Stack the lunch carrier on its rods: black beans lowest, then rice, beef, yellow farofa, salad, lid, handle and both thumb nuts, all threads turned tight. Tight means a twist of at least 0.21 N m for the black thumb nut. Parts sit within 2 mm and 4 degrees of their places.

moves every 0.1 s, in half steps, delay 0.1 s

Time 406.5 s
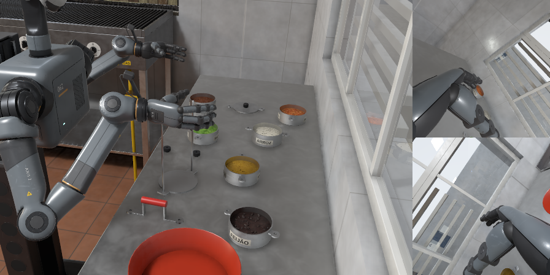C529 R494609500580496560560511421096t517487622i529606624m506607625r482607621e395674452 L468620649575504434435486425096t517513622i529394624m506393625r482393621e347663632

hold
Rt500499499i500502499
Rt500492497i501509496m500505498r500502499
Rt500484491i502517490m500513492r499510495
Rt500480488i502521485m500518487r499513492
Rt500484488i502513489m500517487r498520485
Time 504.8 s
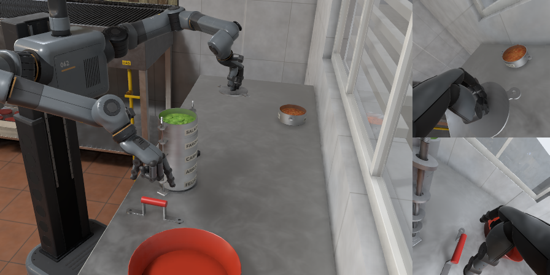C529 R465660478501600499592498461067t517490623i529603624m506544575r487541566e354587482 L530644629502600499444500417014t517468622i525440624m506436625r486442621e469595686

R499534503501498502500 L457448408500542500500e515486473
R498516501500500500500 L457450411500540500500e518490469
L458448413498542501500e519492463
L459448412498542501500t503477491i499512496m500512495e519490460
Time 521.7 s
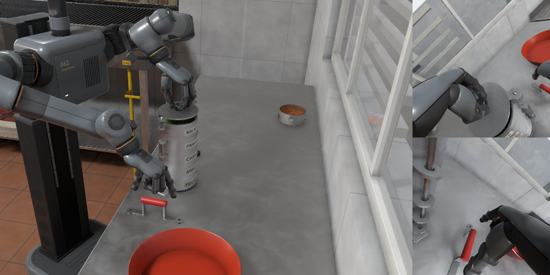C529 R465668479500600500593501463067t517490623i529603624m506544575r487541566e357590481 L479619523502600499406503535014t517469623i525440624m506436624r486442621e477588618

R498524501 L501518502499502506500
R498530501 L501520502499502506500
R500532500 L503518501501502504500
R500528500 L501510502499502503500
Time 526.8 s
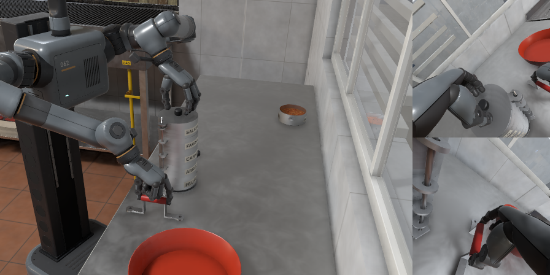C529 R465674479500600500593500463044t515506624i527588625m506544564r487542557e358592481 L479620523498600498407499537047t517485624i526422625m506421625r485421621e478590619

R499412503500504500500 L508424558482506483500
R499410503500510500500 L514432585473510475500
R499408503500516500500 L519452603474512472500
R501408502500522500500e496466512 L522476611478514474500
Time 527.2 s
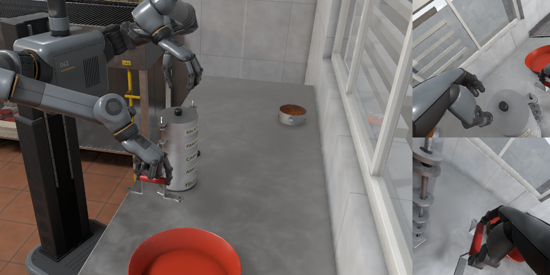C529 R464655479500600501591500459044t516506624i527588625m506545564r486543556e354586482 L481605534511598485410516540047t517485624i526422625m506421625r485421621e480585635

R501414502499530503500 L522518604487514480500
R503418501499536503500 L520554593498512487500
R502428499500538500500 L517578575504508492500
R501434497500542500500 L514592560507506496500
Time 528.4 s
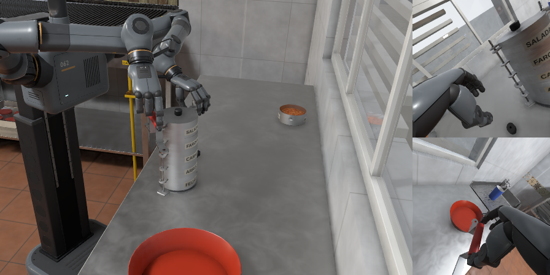C529 R466612482501600500519500402045t518506624i527588625m506545564r486543556e369568493 L491647569527593475423536552047t517485624i526422625m506421625r485421621e472598682

R516474552498550501500e568480543 L499518503
R518482563500550500500e567474556
R523488574500550500500e566464576
R524494582500548500500e568460594
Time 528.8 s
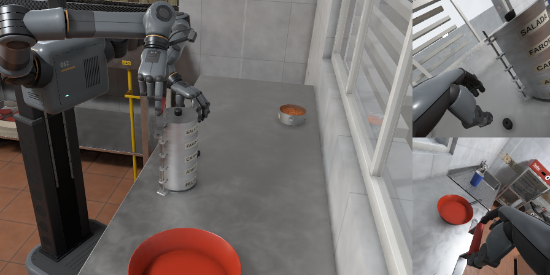C529 R469607493500600499480500402045t518506624i527588625m506545564r486543556e383563502 L492652569527593476422536552047t517485624i526422625m506421625r485421621e473600682

R527498590500546500500e565468603 L500498500
R528500592500546500500e564482609
R527502586500542500500e561498604
R523502576500538500500e552510591
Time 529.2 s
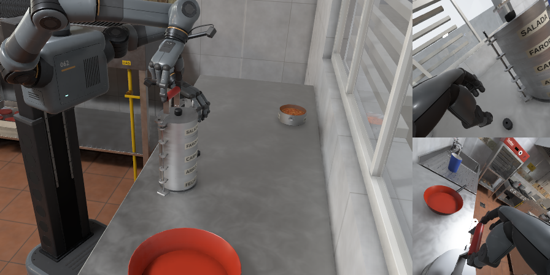C529 R475606512500600499446499416045t518506624i527588625m506545564r486543556e398556525 L492652569527593476422536552047t517485624i526422625m506421625r485421621e473600682

R515508550500526500500e535514556
R506516527500514500500e518512524
R501512509e506508506
Re501502502
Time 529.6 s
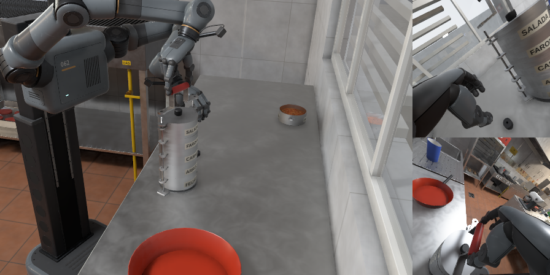C529 R479608524500600498430499429045t518506624i527588625m506545564r486543556e407558538 L492652570527593475422536551047t517485624i526422625m506421625r485421621e473600682

hold
hold
Rt505542492
hold
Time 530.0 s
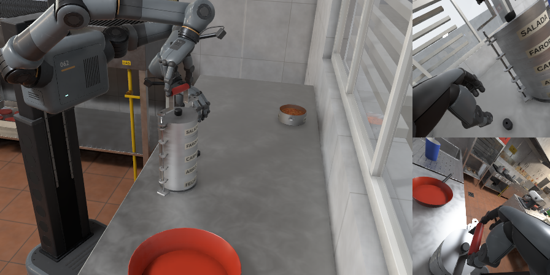C529 R479609524500600498430499429045t518506624i527588625m506545564r486543556e407559538 L492652569527593476422536552047t517485624i526422625m506421625r485421621e473600682

R497500499503496501500
R497502502504492502500
R495504503504492502500
R497506502
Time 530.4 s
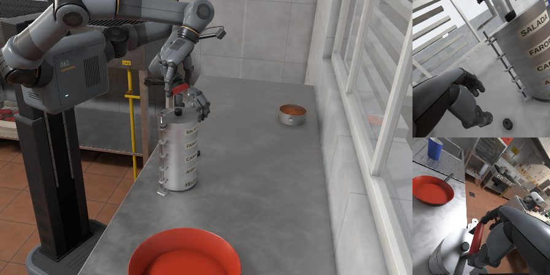C529 R479609524499600500432500427045t517506624i527588625m506545564r486543556e406558538 L492652569527593476422536552047t517485624i526422625m506421625r485421621e473600682

R498506501
R500508500
R500510500
R500512500
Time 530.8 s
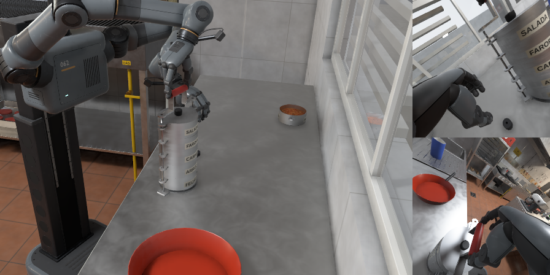C529 R478611525499600501433500426045t517506624i527588625m506545564r486543556e406558537 L492652569527593476422536552047t517485624i526422625m506421625r485421621e473600682

R499510498
R499508498
R500506500
hold
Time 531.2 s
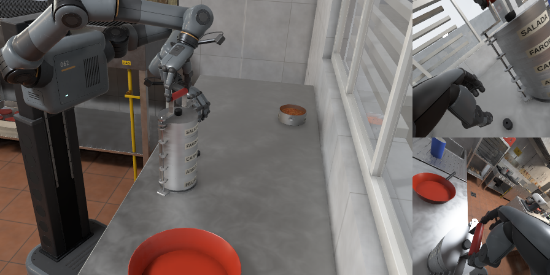C529 R478613525499600501433500426045t517506624i527588625m506545564r486543556e406558536 L492652569527593476422536552047t517485624i526422625m506421625r485421621e473600682

hold
R498498501
hold
R498502501
R500508500499502498500
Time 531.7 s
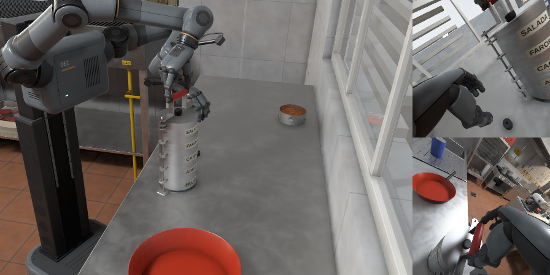C529 R478614525499600501433500426045t517506624i527588625m506545564r486543556e406558536 L492652569527593476422536552047t517485624i526422625m506421625r485421621e473600682

R500512500
R500514500500502500500
R499510498
hold
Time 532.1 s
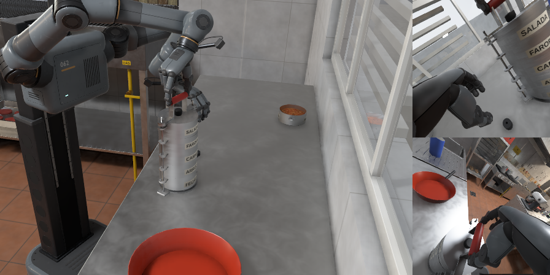C529 R478617525499600501432500427045t517506624i527588625m506545564r486543556e407559536 L492652569527593476422536552047t517485624i526422625m506421625r485421621e473600682

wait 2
Rt503522498i498478498
Rt501500500i500499500
Rt500499500i500501500
Rt500499500i500501500
Rt500499500i500502500
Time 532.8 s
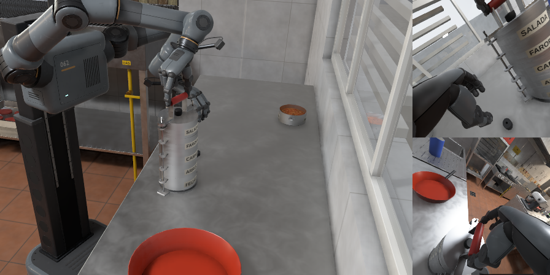C529 R478617525499600500432500427048t517503624i528590625m506545564r486543556e407559536 L492652569527593476422536552047t517485624i526422625m506421625r485421621e473600682

Rt500498500i500502500
Rt500491500i501508500m500499504r500499504
Rt500490500i501508500m500500506r500499505
Rt500494500m500500506r500500506
Ri500501500m500500506r500499505
Rm500499505r500499505
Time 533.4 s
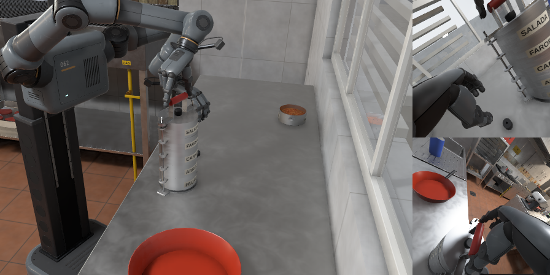C529 R478617525499600501432500427063t516493624i528600625m506545569r487542561e407559536 L492652569527593476422536552047t517485624i526422625m506421625r485421621e473600682

Rr500499504
Rm500500502
hold
hold
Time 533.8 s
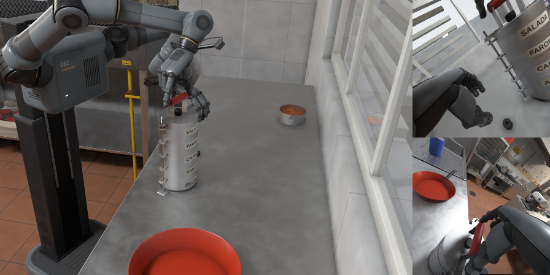C529 R478617525499600501432500427062t517493624i528600625m506544574r487541567e407559536 L492652569527593476422536552047t517485624i526422625m506421625r485421621e473600682

L507488507502498503500
L517472515506494508500
L528456524510490510500
R498498501 L537444530511488512500
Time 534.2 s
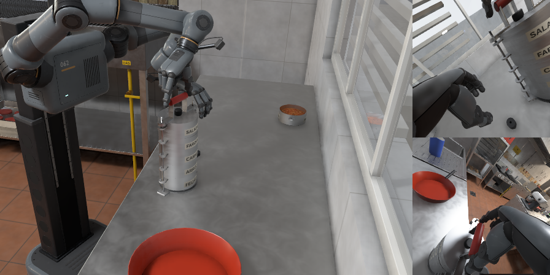C529 R478617525499600501432500427062t517493624i528600625m506544575r487541567e407559536 L494648572524595479419532550047t517485624i526422625m506421625r485421621e472598683

R498482501 L545428537508486512500
R499464503499498498500 L550420546507482510500
R495454513497488492500 L551418550505482504500
R487456528494478487500e457454508 L551418550501482497500
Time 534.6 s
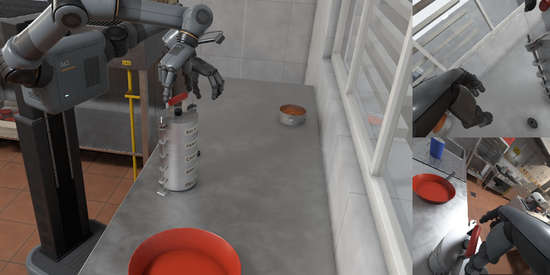C529 R478612525500600500433500426062t517493624i528600625m506544575r487541567e406558536 L504632581518598487412522542047t517485624i526422625m506421625r485421621e467592687

R480472542490466482500e441444506 L550416553496480491500
R477492552490458478500e431446498 L549420554493480483500
R477506555492454477500e429454495 L550422553489482476500
R477514555491452480500 L548428550485482471500
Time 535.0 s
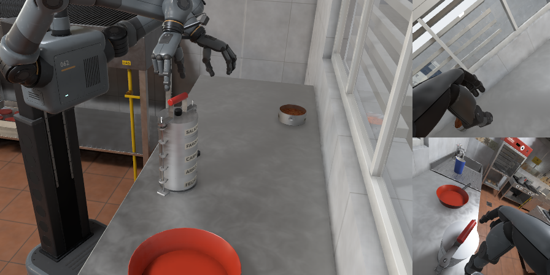C529 R475607535516599496457503410062t517493624i528600625m506544575r487541567e394547537 L515614593529595486409531528047t517485624i526422625m506421625r485421621e460587693

R478530556492450484500 L541440542485484471500
R479546558492450488500 L532454534488488472500
R479560558491450494500 L523470523491492480500
R479574558493448500500 L515480514494494487500
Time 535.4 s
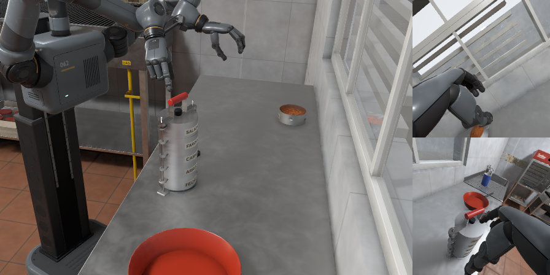C529 R470615548528596498494499400062t517493624i528600625m506544575r487541567e382541535 L524601602549585481416552514047t517485624i526422625m506421625r485421621e451585699

R480584560493448504500e506500506 L507490507497498492500
R480592560490448507500
R480596557491450508500
R483598553493454512500
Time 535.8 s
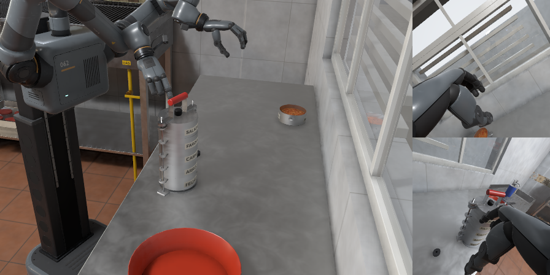C529 R466634561525597501534493406062t517493624i528600625m506544575r487541567e383541537 L525599603553582480418556511047t517485624i526422625m506421625r485421621e449584700

R485590546493460512500e542520522
R490574538494466509500
R492552527496476508500
R494532516498486504500
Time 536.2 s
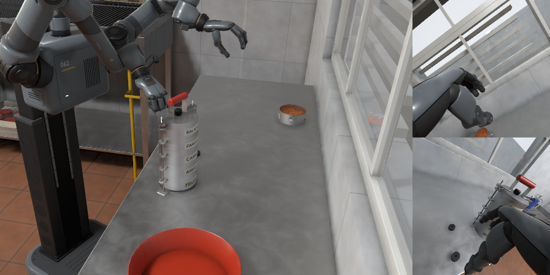C529 R462652571516599502560492420062t517493624i528600625m506544575r487541567e392545541 L525599603553582480418556511047t517485624i526422625m506421625r485421621e449584700

R496516508498492501500
hold
R500500500
hold
hold
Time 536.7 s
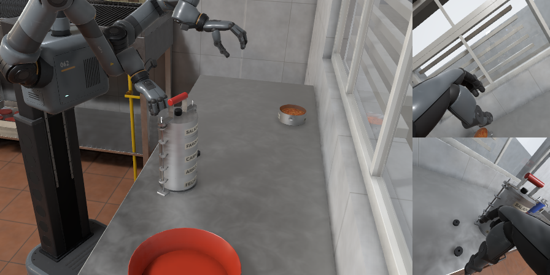C529 R462655573515599502564492423062t517493624i528600625m506544575r487541567e395547542 L525599603553582480418556511047t517485624i526422625m506421625r485421621e449584700

Rt500499500i500501500m500500504
Rt500497499i500503499m500505522
Rt500496499i500505499m500529543
Rt501495499i501505499m500552542
Rm500554524
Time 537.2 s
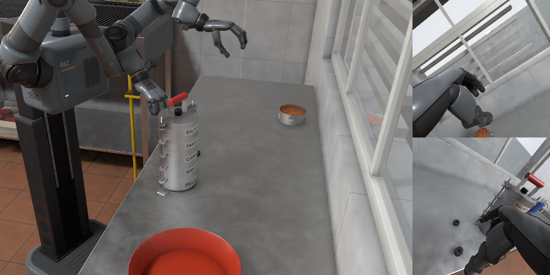C529 R462655573515599502564492423069t516491623i529603624m506550601r487541567e395547542 L525599603553582480418556511047t517485624i526422625m506421625r485421621e449584700

Rt500498499m500532505
Rm500516500
hold
hold
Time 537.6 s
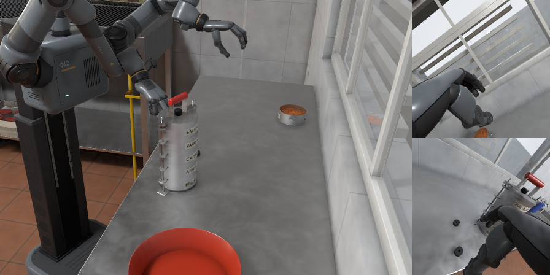C529 R462655573515599502564492423096t517488622i529604624m506603625r487541567e395547542 L525599603553582480418556511047t517485624i526422625m506421625r485421621e449584700

hold
hold
R504516499501494504500t500511502i500496501m500496500
R510534500498488508500t500517502i499490501m500490500
R516554502495480511500t500517501i499490500m500489499e533526506
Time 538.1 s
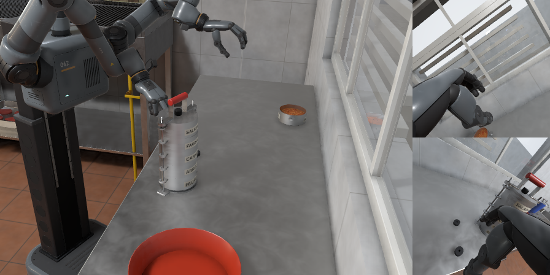C529 R462657573513599502565493425096t517490622i529602625m506606625r487541567e396548542 L525599603553582480418556511047t517485624i526422625m506421625r485421621e449584700

R519566504496474512500t500513500i499492499m500489500e542534508
R519572504497474514500i499492499m500488500e544540504
R517568503496478512500t500507500i499490500m500488500
R509552503497486507500i500496500m500493500
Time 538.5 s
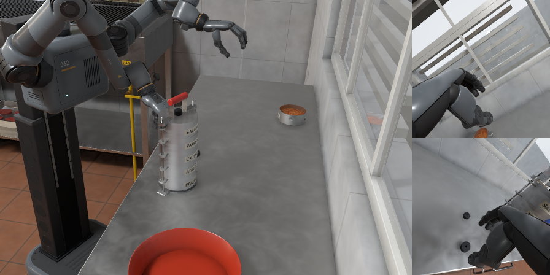C529 R466670573503600501578498437065t517509623i527589625m506591625r487541567e405555543 L525599603553582480418556511047t517485624i526422625m506421625r485421621e449584700

R503534501499494503500t500514499i500498500m500499499r500500499
R500516500t500501500i500498500m500498500r500499500
Ri500496500m500496500
Rt500504500m500496500
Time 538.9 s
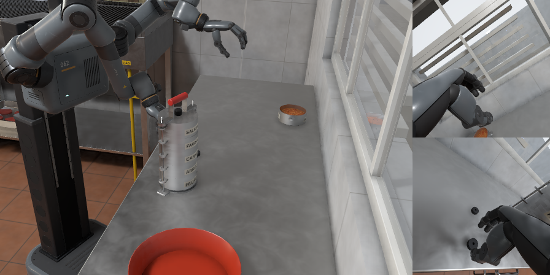C529 R467679574499600500582500442049t517518623i527584625m506585624r487540566e409561544 L525599603553582480418556511047t517485624i526422625m506421625r485421621e449584700

Rt501519497i499491499m500491498r500500497
R500502500t500498500i500499500m500499500r500501500
R500512500
R499524498500498500500r500500502
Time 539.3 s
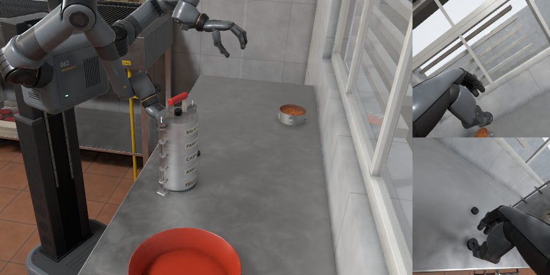C529 R467679574500600500582500442035t517526622i526577624m506577623r487540565e410561543 L525599603553582480418556511047t517485624i526422625m506421625r485421621e449584700

R499530498
R500530500t500498500
R500526500
R500522500
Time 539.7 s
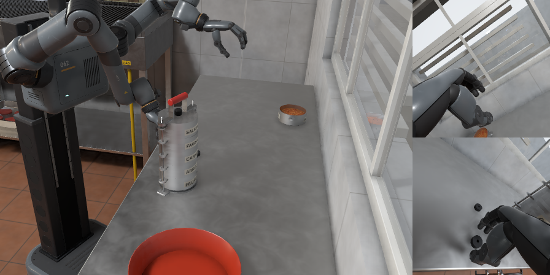C529 R467685573499600500582500443049t517514623i527580625m506580624r487540567e413565543 L525599603553582480418556511047t517485624i526422625m506421625r485421621e449584700

Re507514493
hold
R500500500
hold
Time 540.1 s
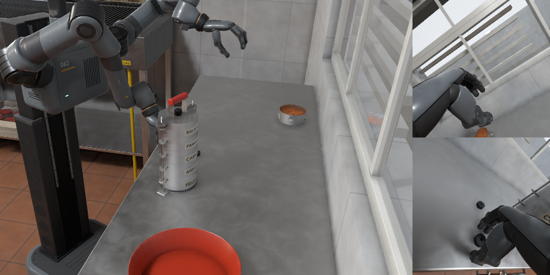C529 R467688573500600500582500443050t517514623i527580625m506580624r487540567e414568542 L525599603553582480418556511047t517485624i526422625m506421625r485421621e449584700

Rt500503500i500497500m500497500
Rt500509500i499492500m500492500
Rt500512500i499488500m500488500
Rt500511500i499487500m500488500
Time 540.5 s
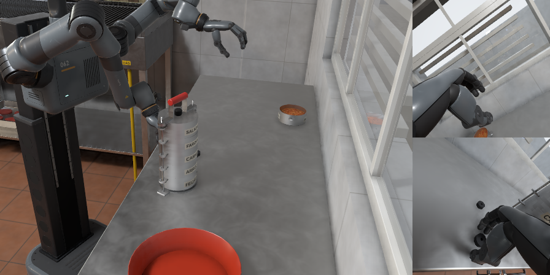C529 R467688574500600500582500443043t517517623i526577625m506577624r487540567e414568543 L525599603553582480418556511047t517485624i526422625m506421625r485421621e449584700

Rt500510500i499494500m500489500
Rt500502500i499494499m500495500
Rt500504499i500495499m500498499r500500499
Rt502519494i499489497m500491496r500500497
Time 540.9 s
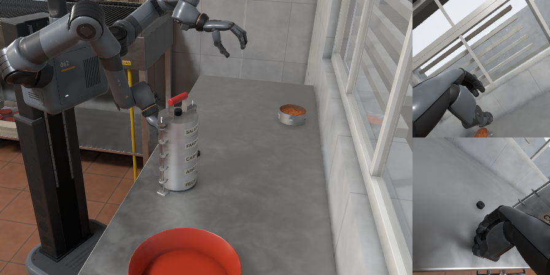C529 R467688574500600500582500443022t517526624i525565625m506565625r487540567e414568543 L525599603553582480418556511047t517485624i526422625m506421625r485421621e449584700

Rt504533486i499484494m500485493
Rt505536484i499482493m500483492r500500497
Rt505536484i498479492m500481491r500500497
Rr500500497
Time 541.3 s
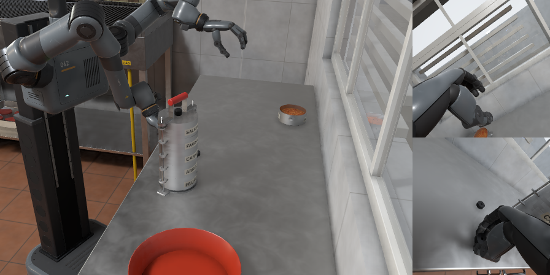C529 R467688574500600500582500443018t516530623i525564625m506565624r487540564e414568543 L525599603553582480418556511047t517485624i526422625m506421625r485421621e449584700

Rr500500497
Rt506533486i498481493m500483492r500500497
Rt506530488i499483494m500484493
R499496498t505527490i499485495m500486494r500501498
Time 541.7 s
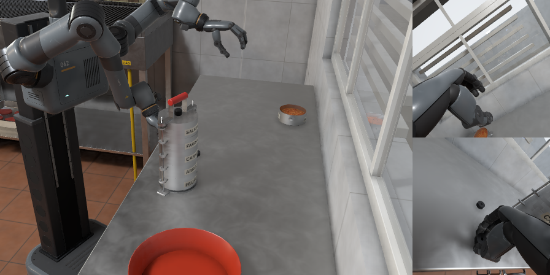C529 R467688574500600500582500443018t515529623i525563624m506564624r487540560e414568543 L525599603553582480418556511047t517485624i526422625m506421625r485421621e449584700

R499482498t504525491i499486495m500487494r500501498
R500464500t504524492i499486496m500488495
R499442498t504523492i499487496r500501499
R498426497e458448492
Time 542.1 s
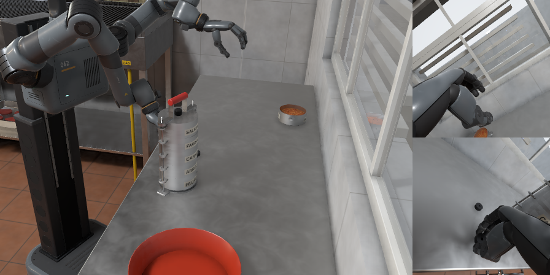C529 R467684573500600500582500443019t516529623i525563625m506564624r487541557e412565542 L525599603553582480418556511047t517485624i526422625m506421625r485421621e449584700

R499420491t503522493m500489496r500501499e453444491
R503416486500498500500t503523492i499486495m500488495r500501499e450450483
R511418481500496500500t503524491e449458479
R522420475500496500500e453466477
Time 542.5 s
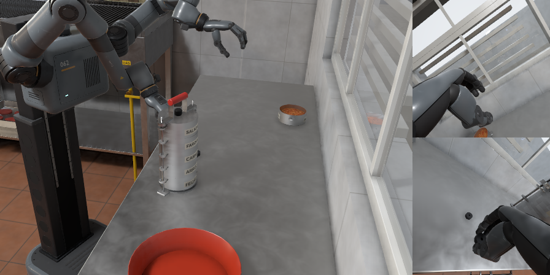C529 R467667572500600500583500444019t517528623i525563625m506564624r486542556e402554539 L525599603553582480418556511047t517485624i526422625m506421625r485421621e449584700

R524416467500496500500t504526491i499485495m500487495e451470470
R520408458500494500500t504528490m500486494e445472465
R510404450500492500500i499484495e436474459
R497404446498492501500e431478455
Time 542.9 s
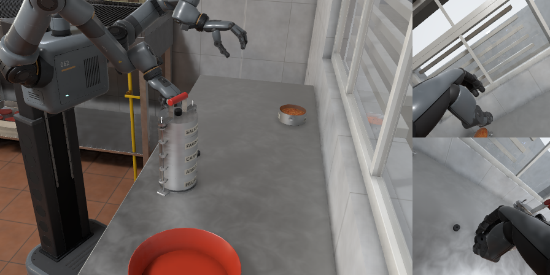C529 R472648564500600500585500447019t516529623i525563625m506564624r486543556e391547532 L526599603553582480418556511047t517485624i526422625m506421625r485421621e449584700

R489406445498494501500t504527490i499485494e429484456
R487406446500494500500t504526491i499486495m500487495e428490457
R487404446500492500500t504525491m500488495e431498459
R490406442498492501500e438504462
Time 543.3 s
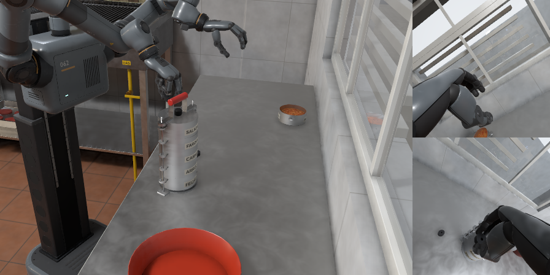C529 R470627552500600501587500451018t516529623i525563625m506564624r486543556e375543522 L525599603553582480418556512047t517485624i526422625m506421625r485421621e449584700

R493414432498492501500e447510461
R496426423500492500500e456514460
R498448412500492500500e464520461
R500468401498492501500e471526461
